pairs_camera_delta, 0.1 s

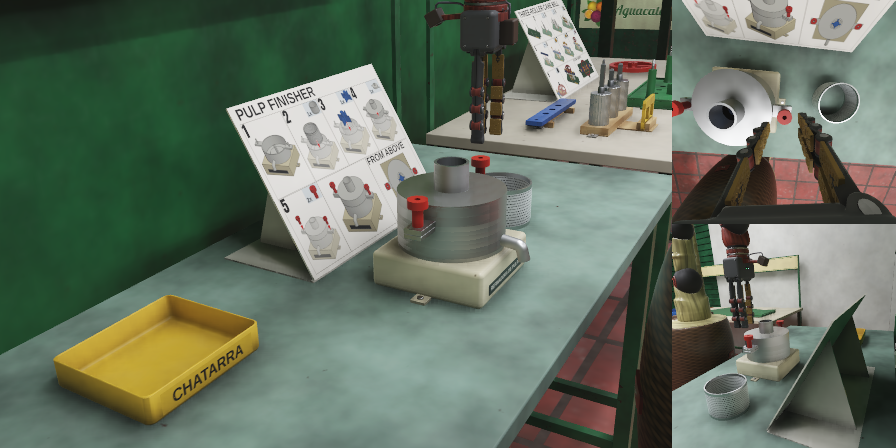R 232 -155 1155, 6 93 37, 45 -35 82, 46. Base. Camera 510, -5 -93 -37

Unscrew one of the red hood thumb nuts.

position x=+0 y=+24 z=+10 rotation rx=+0.0 ry=-5.4 rz=-2.2 | base forward=+0 left=+0 turn_left=+0.0
